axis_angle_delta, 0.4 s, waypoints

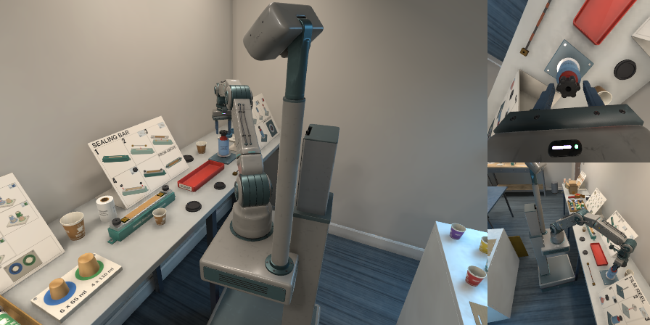R 396 -541 161, 0 0 -100, 83 56 0, 56. Base. Camera -176 815 694, 28 -85 -44, -95 -32 1

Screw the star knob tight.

position: 0.0 -0.1 -0.1; rotation: 0.00 -0.01 1.00 49.6
